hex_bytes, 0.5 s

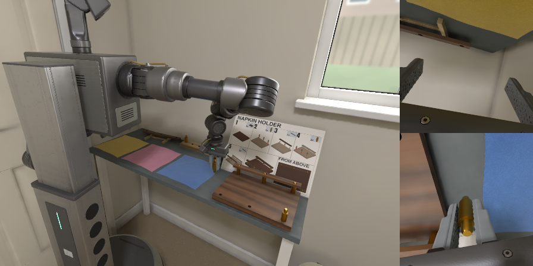R 84 486 818, 6 99 11, -89 0 45, 18. L -474 461 1225, 44 50 75, -88 6 48, 110. Base. Camera 576, 1 37 93, 100 -3 0

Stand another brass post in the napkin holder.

A7C3C17CF7FE805871FF5800800800800800800000800800800
